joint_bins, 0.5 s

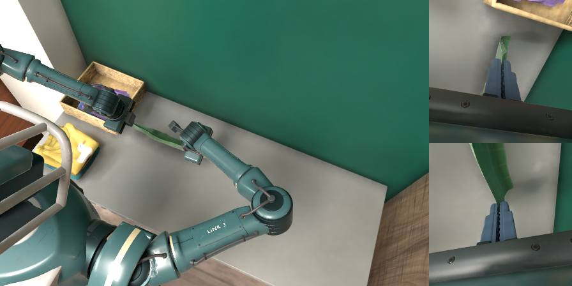R joints 102 49 -114 115 -106 66 -21, 473 -198 902, 31 1 -95, 95 2 31, 2. L joints 107 22 -119 107 79 -62 -2, 472 67 902, 32 0 -95, 95 1 32, 2. Torso joints 372. Base. Camera -15 -396 1911, 46 15 -88, 39 -92 5

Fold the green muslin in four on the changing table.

117 145 118 173 86 131 167 0 124 126 116 171 87 125 186 0 128 128 128 128
